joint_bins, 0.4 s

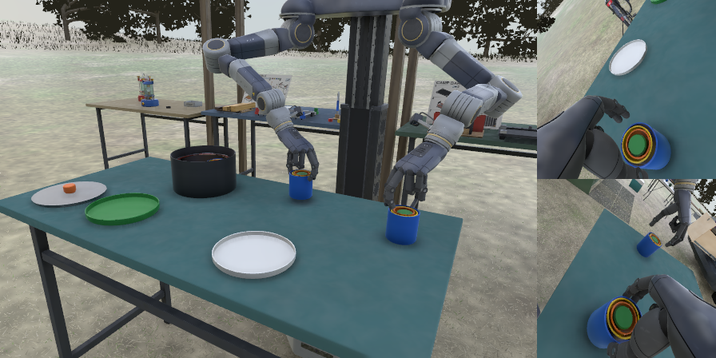R joints 37 73 -120 96 78 -26 -15, 396 -25 86, 0 0 -100, 23 97 0, 66, tips 15 7 124, 24 88 125, 6 89 125, -10 41 65, -22 39 59. L joints 76 52 -90 85 71 -54 -32, 497 301 104, 0 0 -100, -81 58 0, 81, tips 15 1 125, 24 -94 126, 6 -95 126, -10 -41 61, -22 -39 55. Torso joints 678. Base. Camera 1354 437 426, -81 -49 -32, -52 86 0

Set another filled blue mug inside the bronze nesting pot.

154 161 159 150 190 94 79 134 128 132 128 128 125 128 128 125 128 128 128 126 128 129 126 128 129 129 130 128 127 130 255 128 130 128 128 126 128 128 126 128 128 128 129 129 128 129 128 128 128 128
